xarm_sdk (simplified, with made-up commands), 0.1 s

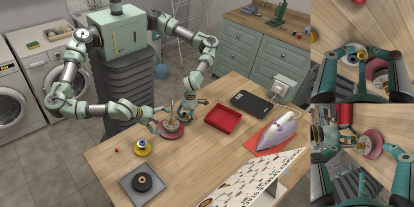R 495 -80 140, 7 74 -67, -26 -63 -73, 109, tips 0 -63 147, 54 31 147, -54 31 147. L 498 120 34, 0 0 -100, 97 -22 0, 42, tips 0 29 147, 25 -14 147, -25 -14 147. Base. Camera 1085 -547 941, -59 44 -68, 60 80 0
right.set_servo_cartesian([495.0, -80.0, 139.6, -132.5, 8.7, -13.0])
right.set_gripper_position(655)
right.move_thumb(0.0, -62.9, 146.6)
right.move_index(54.0, 31.4, 146.6)
right.move_middle(-54.5, 31.5, 146.9)
left.set_servo_cartesian([497.7, 120.4, 34.1, -179.8, 0.1, 77.1])
left.set_gripper_position(252)
left.move_thumb(0.0, 29.0, 146.8)
left.move_index(25.4, -14.4, 146.6)
left.move_middle(-25.1, -14.4, 146.6)
base.move(0.0, 0.0, 0.0)

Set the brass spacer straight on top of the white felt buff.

right.set_servo_cartesian([494.9, -79.9, 139.6, -132.6, 8.7, -13.0])
right.set_gripper_position(658)
right.move_thumb(0.0, -62.9, 146.5)
right.move_index(54.2, 31.6, 146.6)
right.move_middle(-54.5, 31.6, 146.8)
left.set_servo_cartesian([497.5, 120.2, 33.8, -179.8, 0.1, 77.1])
left.set_gripper_position(141)
left.move_thumb(0.0, 17.0, 146.8)
left.move_index(15.4, -8.4, 146.6)
left.move_middle(-15.1, -8.4, 146.6)
base.move(0.1, -0.2, 0.0)
